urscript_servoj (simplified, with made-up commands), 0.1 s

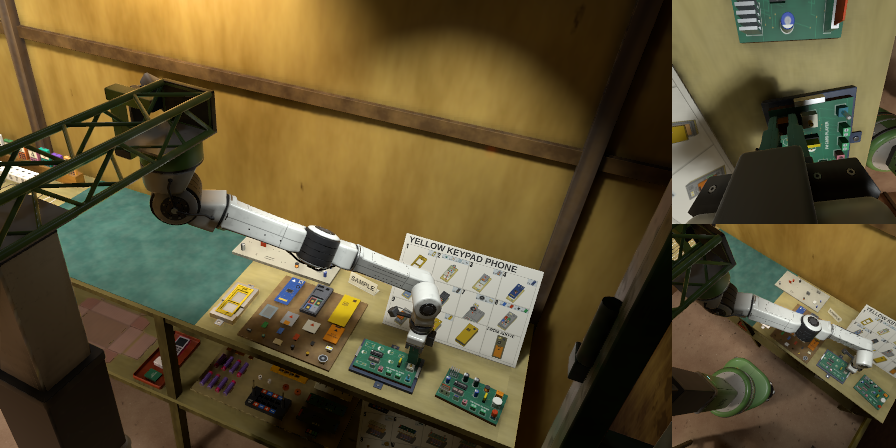R joints 55 65 70 11 -66 -69 22, 592 -585 886, 0 1 -100, -100 -5 0, 14. Torso joints 591. Base. Camera -507 -770 2084, 76 32 -57, 43 -90 7
servoj([0.9603, 1.1274, 1.2183, 0.1854, -1.1444, -1.2038, 0.3764])
rq_move(217)
set_torso([0.591])
set_base([0.000, 0.000, 0.0000])

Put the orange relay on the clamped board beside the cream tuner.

servoj([0.9632, 1.1278, 1.2164, 0.1790, -1.1449, -1.2027, 0.3796])
rq_move(176)
set_base([0.000, 0.000, 0.0003])
